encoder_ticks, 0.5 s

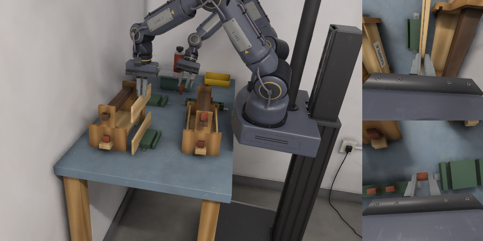R joints 39 42 33 110 -20 32 87, 444 -176 106, 8 50 -86, 99 6 13, 23. L joints -4 38 3 89 -27 59 -63, 515 190 191, -1 2 -100, 100 9 -1, 7. Torso joints 590. Base. Camera 128 1218 647, 19 -87 -46, -97 -25 7
2491,2525,2425,3299,1816,2414,3044,23,2005,2476,2083,3060,1742,2722,1327,7,590,0,0,2048

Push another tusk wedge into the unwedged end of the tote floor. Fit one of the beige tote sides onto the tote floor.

2261,2603,2345,3160,1749,2332,3171,0,1998,2554,2080,2959,1738,2743,1322,0,591,0,0,2048
